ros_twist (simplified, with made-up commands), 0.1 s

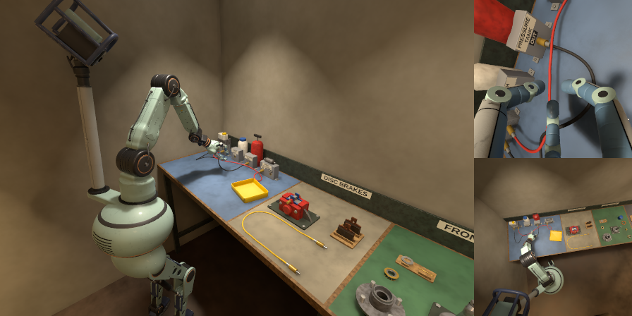R 537 -125 955, 56 -47 -69, -57 38 -72, 25, tips 0 -20 146, 18 10 147, -18 10 147. Base. Camera -609 -787 1534, 82 41 -41, 45 -89 0

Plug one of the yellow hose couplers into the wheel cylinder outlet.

twist: {linear: {x: -0.188, y: -0.189, z: 0.017}, angular: {x: 0.00, y: 0.06, z: -0.36}}
gripper: {position: 0.025}
thumb: {thumb_x: 0.000, thumb_y: 0.000, thumb_z: 0.000}
index: {index_x: 0.000, index_y: 0.000, index_z: 0.000}
middle: {middle_x: 0.000, middle_y: 0.000, middle_z: 0.000}
cmd_vel: {linear: {x: 0.000, y: 0.000}, angular: {z: 0.00}}
